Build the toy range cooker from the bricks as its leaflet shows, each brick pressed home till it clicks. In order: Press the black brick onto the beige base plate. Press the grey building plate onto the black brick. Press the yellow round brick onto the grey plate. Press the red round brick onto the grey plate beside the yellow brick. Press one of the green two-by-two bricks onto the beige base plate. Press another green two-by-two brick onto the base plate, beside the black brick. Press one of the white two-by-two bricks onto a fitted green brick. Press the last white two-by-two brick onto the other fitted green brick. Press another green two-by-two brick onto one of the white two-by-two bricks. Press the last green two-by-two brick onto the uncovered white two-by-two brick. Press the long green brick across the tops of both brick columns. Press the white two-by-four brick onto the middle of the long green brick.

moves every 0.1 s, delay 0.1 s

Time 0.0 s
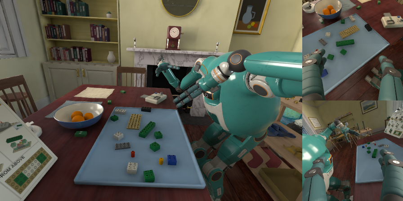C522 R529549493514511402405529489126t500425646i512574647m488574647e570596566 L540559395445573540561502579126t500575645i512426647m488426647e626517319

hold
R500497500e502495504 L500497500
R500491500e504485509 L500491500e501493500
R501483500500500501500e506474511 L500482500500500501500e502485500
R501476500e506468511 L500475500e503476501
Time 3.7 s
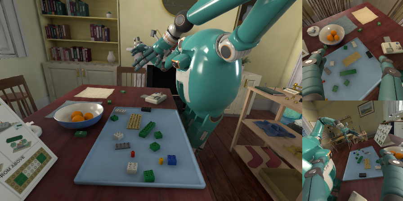C522 R485520517515511402405529489126t500425646i512574647m488574647e533556597 L496529419445573540561502580126t500575645i512426647m488426647e589459359

hold
hold
hold
hold
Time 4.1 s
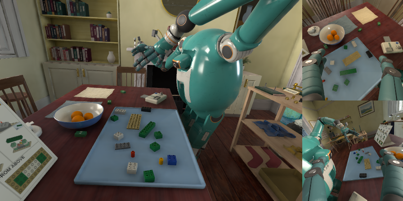C522 R486520517514511402405529489126t500425646i512574647m488574647e533556597 L497529419445573540561502580126t500575645i512426647m488426647e589459359

hold
hold
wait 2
R500500500
L500499500501500500500
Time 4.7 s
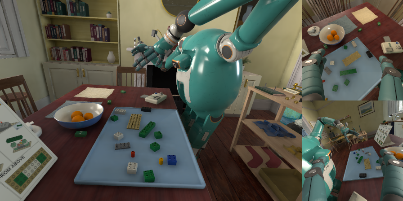C522 R486520517514511402405529489126t500425646i512574647m488574647e533556597 L497529419445573540561502580126t500575645i512426647m488426647e589459359

L500498501502499500500
L500496501503498500500
L500495502504498500500e503498501
L500493502505497499500e504496502
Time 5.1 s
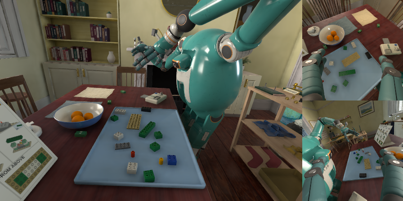C522 R486520517514511402405529489126t500425646i512574647m488574647e533556597 L497528419444571542559499581126t500575645i512426647m488426647e590460359

L500491502506496500500e506498501
L500491503508496500500e506501499
L500488503509496500500e507501499
L499486503510495500500e507501499
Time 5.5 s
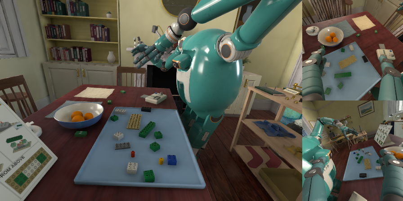C522 R486520517514511402405529489126t500425646i512574647m488574647e533556597 L497523420441567546554489584126t500575645i512426647m488426647e592459359

L498485503512494500500e508502498
L498483503513493500500e508503498
L498481503514493500500e510502498
L497478502515492500500e509502499
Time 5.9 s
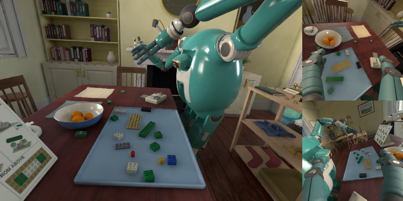C522 R486520517514511402405529489126t500425646i512574647m488574647e533556597 L496516422437557552546473585126t500575645i512426647m488426647e596460358

L496478501516492500500e509503498
L495476500517491500500e510504497
L495475499518490500500e509505497
L494474497519490500500e509507496
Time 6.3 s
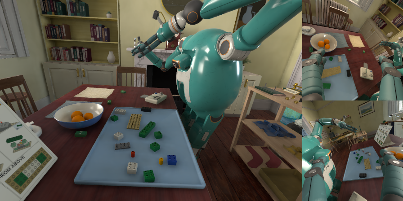C522 R486520517514511402405529489126t500425646i512574647m488574647e533556597 L494505422429544556534452581126t500575645i512426647m488426647e600461357

L494473495520490500500e509507496
L494475494521489499500e508508496
L494474493522489499500e508508496
L494476491522489498500
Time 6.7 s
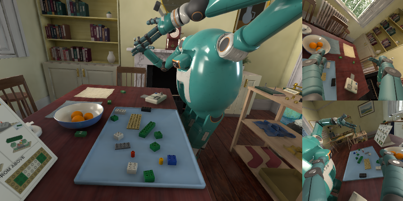C522 R486520517514511402405529489126t500425646i512574647m488574647e533556597 L491494419421527555521428566126t500575645i512426647m488426647e604465355

L494477489522489497500
L494480489523489495500
L494484489523489494500
L495487489523489493500e502510495
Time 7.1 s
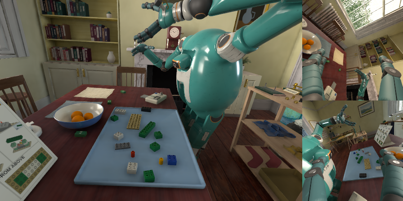C522 R486520517514511402405529489126t500425646i512574647m488574647e533556597 L488485414414515548507409541126t500575645i512426647m488426647e606468354

L496490490523490492500e501512493
L497494491524491490500e499512494
L498498494523492488500e498510495
L498504498522493486500e495509495
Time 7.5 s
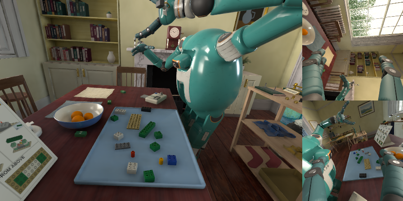C522 R486520517514511402405529489126t500425646i512574647m488574647e533556597 L487482410410513541490401508126t500575645i512426647m488426647e606472351

L499506502521494485500e494507495
L499511506522496482500e490507495
L498520510524496477500
L493535517526496470500e469512491
